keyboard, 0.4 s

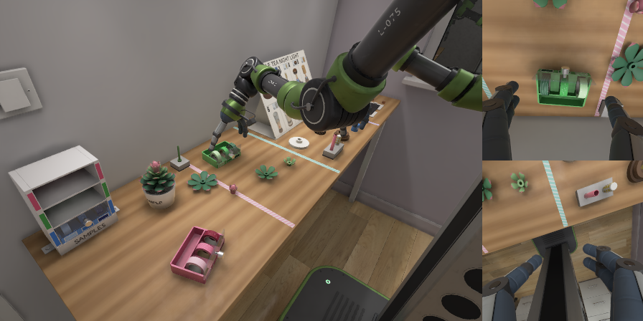R 351 370 714, 10 99 -6, 79 -4 62, 62, tips 0 -40 145, 12 39 147, -12 39 147. L -25 464 776, -13 98 12, -69 0 -72, 126, tips 0 75 146, 12 -74 147, -12 -74 146. Base. Camera 1354, 2 58 82, 100 -4 0

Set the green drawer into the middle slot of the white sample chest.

L> a1 f25
